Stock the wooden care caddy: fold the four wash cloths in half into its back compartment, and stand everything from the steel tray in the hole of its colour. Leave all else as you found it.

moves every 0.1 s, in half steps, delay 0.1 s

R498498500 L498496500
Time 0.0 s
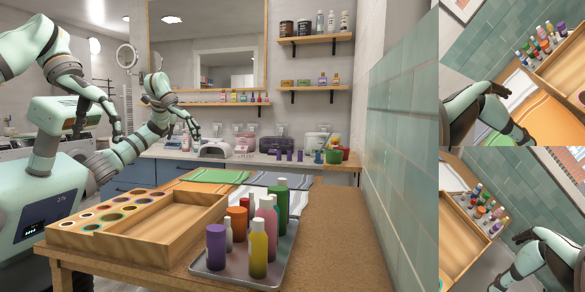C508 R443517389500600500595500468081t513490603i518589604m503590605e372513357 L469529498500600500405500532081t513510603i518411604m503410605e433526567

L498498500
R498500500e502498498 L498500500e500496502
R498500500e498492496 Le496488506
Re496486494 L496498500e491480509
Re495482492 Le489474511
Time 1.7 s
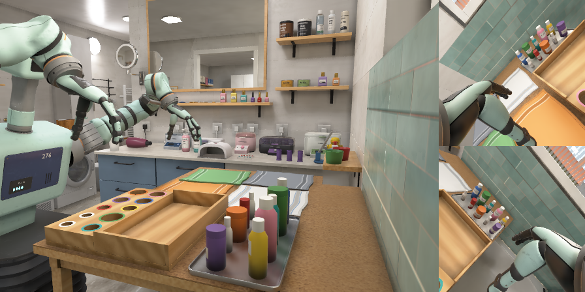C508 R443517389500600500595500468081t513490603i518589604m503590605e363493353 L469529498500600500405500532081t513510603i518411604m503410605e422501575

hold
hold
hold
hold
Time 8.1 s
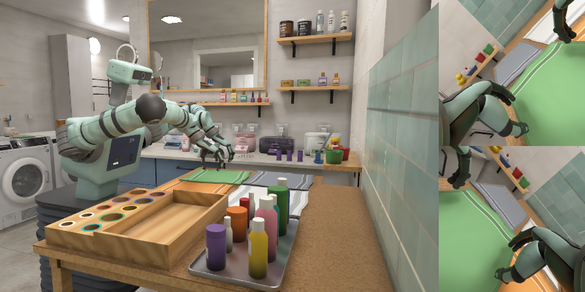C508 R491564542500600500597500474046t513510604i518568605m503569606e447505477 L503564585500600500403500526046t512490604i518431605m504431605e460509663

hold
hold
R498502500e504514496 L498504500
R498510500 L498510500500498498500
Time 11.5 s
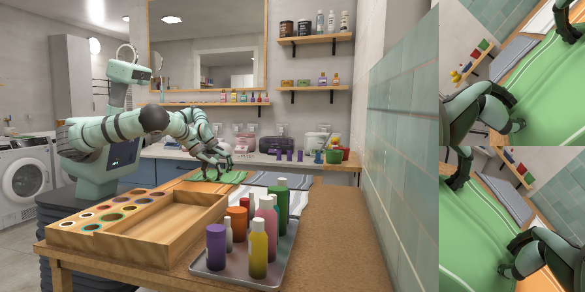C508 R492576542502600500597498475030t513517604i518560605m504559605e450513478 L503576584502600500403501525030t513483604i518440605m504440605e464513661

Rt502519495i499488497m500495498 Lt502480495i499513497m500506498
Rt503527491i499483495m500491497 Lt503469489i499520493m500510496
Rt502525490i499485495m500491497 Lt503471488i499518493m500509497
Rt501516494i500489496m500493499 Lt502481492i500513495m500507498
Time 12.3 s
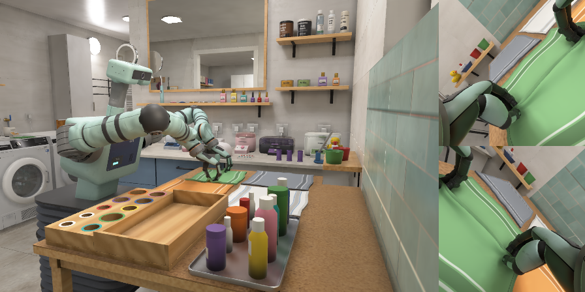C508 R492576542502600500597498475003t515534602i518550604m503550603e450513478 L503576584502600500403502525003t514465601i517450604m503450603e464514661

Rt502521489i498482492m500492497 Lt503478488i500519492
Rt502524488i498481492m501492497 Lt504477488m501508497
Rt502525487i498480491m501492497 Lt505476487i502520491
Rm501492497 Lt503475487m501508496
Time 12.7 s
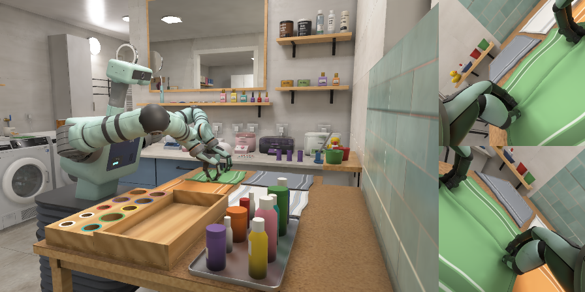C508 R492576542502600500597498475002t515534602i519549604m504548604e450513478 L503576585502600500403502525002t514466602i519451604m503451604e464514661

Rt502526486i497479490m500491496 Li497520491m500509496
hold
Rm500491496 Lt502475486
Lt503474486i498521490
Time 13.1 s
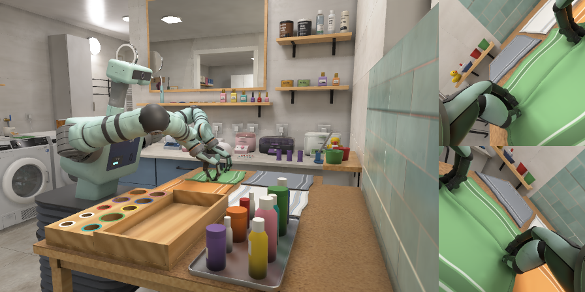C508 R492576542502600500597498475002t515535602i519549605m503548604e450513478 L503576584502600500403502525001t514465602i518451605m503452604e464514661

Rt502527485m501491496 Lm501509496
Ri497478490
R498496500500500502500 L498496500
R498490500m500490496 L498488500i499522490
R496482500m500490495 L498480500
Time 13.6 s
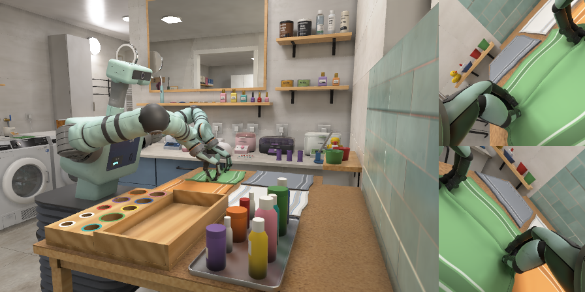C508 R492575542501600500597499475001t515534603i518549605m504547604e449512478 L503576584501600500403501525001t514465602i517450605m503452604e464513661

R496472498t503528484i498477489 L496472498t503473485
R496468498500500502500t503529484 L496466498500500502500i499523489m501510496
R496466500 L498464500e494486500
R498466500500502502500m500490495 L498466500e494484500
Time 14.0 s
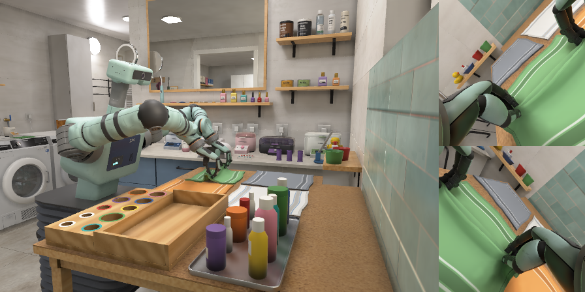C508 R491569542500600500597500475001t515534603i518549605m504546604e448508478 L503569584500600500403500525001t514466603i518451605m505453605e462511662

R498466498 L498466498t503472484
R498466498i498477488 L498464498t503471484m499510495
R498464500t503530483i498476488m502490495 L498462500
R496458500 L498458500500502502500i498523489
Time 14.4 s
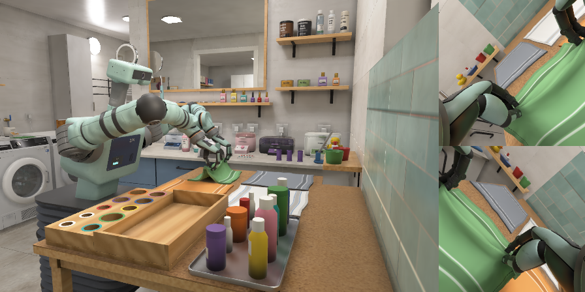C508 R492562542499600500597501474000t514534603i518548606m502545604e447504478 L503562584500600500403500525001t514466603i518451605m503453605e460508662

R496452500e496486500 L496454500
R498450498 L496450498
R498450498500502500500 L498448498i498524488
R496450500 L498448498
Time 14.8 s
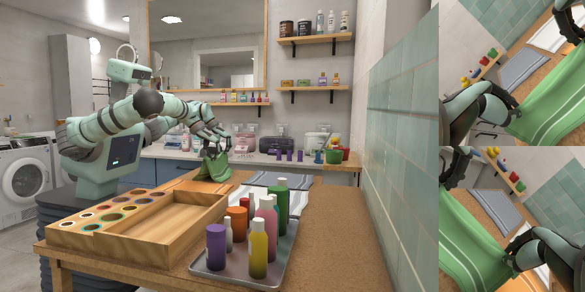C508 R491552542499600500596500473000t515534603i518548606m504545604e445499478 L503552584499600500404500526001t514466603i518451606m503454605e459506663

R496448500 L498450500t504470483
R498452498 L498454500m501510495
R498458498 L496456498500502498500
R496464498 L496464498
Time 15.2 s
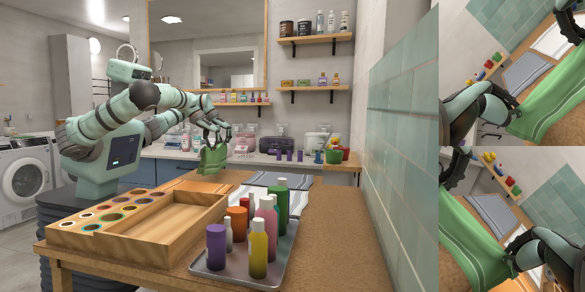C508 R492542542499600500596500473000t515534603i518548606m504545604e442493478 L503542584500600499404500527001t514466603i518452606m502454605e458504662

R496472500 L498470498
R498478500500502500500 L498476498
R498484498 L498484500
R496490498 L498490500
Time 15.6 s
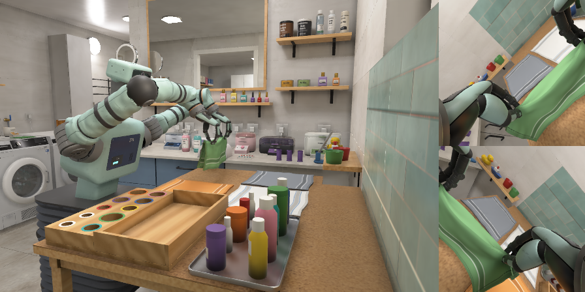C508 R491537542499600500596501472000t515534603i518548606m504545604e441491479 L503537584500600499404500527001t514466603i518452606m502454605e458503662

hold
hold
hold
hold
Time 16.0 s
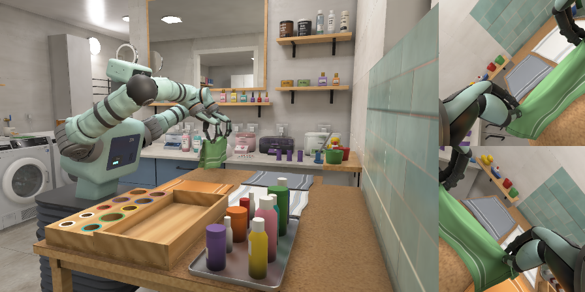C508 R491537542499600500596501472000t515534603i518548606m504545604e440491479 L503537584500600499404500527001t514466603i518452606m502454605e458503662

hold
hold
hold
hold
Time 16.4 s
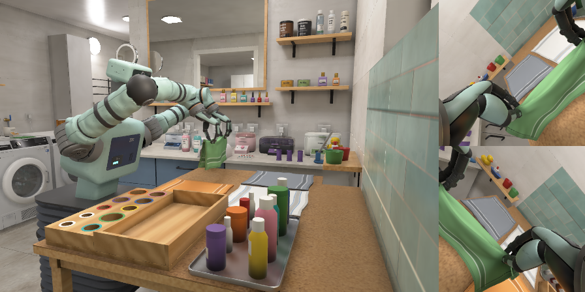C508 R491537542499600500596501472000t515534603i518548606m504545604e440491479 L503537584500600499404500527001t514466603i518452606m502454605e458503662

hold
hold
hold
hold
